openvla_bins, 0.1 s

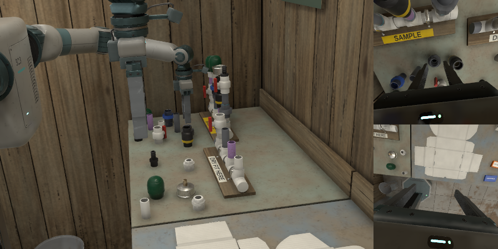R -92 -11 845, 6 93 36, 11 35 -93, 128. L 1 -27 1734, 6 94 35, 14 34 -93, 51. Base. Camera 682, -6 -93 -36

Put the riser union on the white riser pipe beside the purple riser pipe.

128 128 128 128 128 128 255 128 129 129 128 128 128 102 128 128 128
